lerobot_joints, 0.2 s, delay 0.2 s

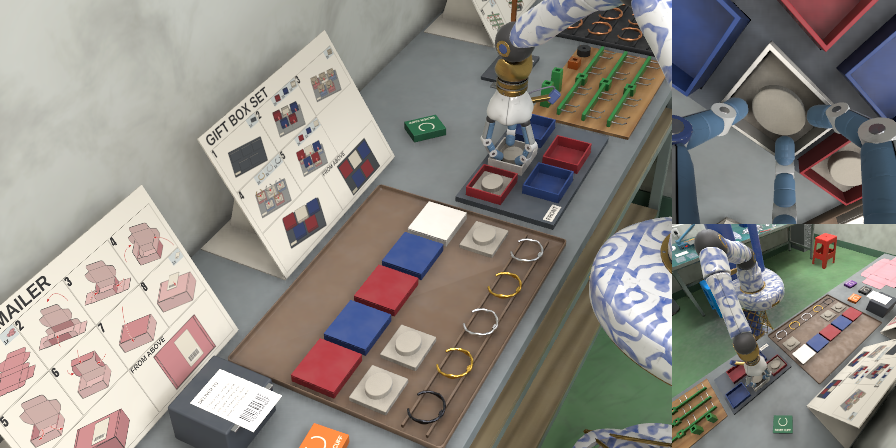R joints 46 55 20 85 -24 44 -120, 513 -295 37, 1 -1 -100, -23 97 -1, 43, tips 0 -43 146, 26 16 146, -13 8 146. Torso joints 531. Base. Camera -44 1222 1172, 42 -65 -63, -86 -50 -6
{"j1.pos": 45.9, "j2.pos": 55.0, "j3.pos": 19.7, "j4.pos": 84.5, "j5.pos": -23.7, "j6.pos": 43.6, "j7.pos": -120.2, "grip.pos": 30, "thumb_x.pos": 0.0, "thumb_y.pos": -42.8, "thumb_z.pos": 146.2, "index_x.pos": 26.2, "index_y.pos": 16.0, "index_z.pos": 145.9, "middle_x.pos": -12.9, "middle_y.pos": 8.3, "middle_z.pos": 146.2, "t1.pos": 530.9, "forward.pos": 0.0, "left.pos": 0.0, "turn_left.pos": 0.0}

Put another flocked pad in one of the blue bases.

{"j1.pos": 46.1, "j2.pos": 54.1, "j3.pos": 20.0, "j4.pos": 84.8, "j5.pos": -23.4, "j6.pos": 44.3, "j7.pos": -120.3, "grip.pos": 31, "thumb_x.pos": 0.0, "thumb_y.pos": -41.8, "thumb_z.pos": 146.2, "index_x.pos": 27.6, "index_y.pos": 16.3, "index_z.pos": 146.4, "middle_x.pos": -14.9, "middle_y.pos": 9.3, "middle_z.pos": 146.2, "t1.pos": 531.0, "forward.pos": 0.0, "left.pos": -0.2, "turn_left.pos": 0.0}
